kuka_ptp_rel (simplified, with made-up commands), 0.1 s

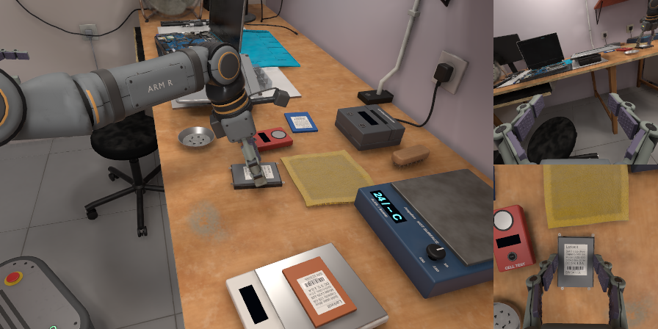R joints 15 25 73 12 -74 -142, 546 -443 27, 25 -23 -94, -68 -73 0, 63. L joints -22 32 75 151 -53 37, 431 295 63, 79 -61 -7, -61 -76 -21, 106. Torso joints 694. Camera 102 -772 455, 62 49 -61, 64 -77 3

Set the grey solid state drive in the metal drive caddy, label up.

R: PTP_REL {A1 0.14, A2 0.04, A3 -0.16, A4 0.03, A5 -0.02, A6 -0.09}
R: GRIP(73.4)
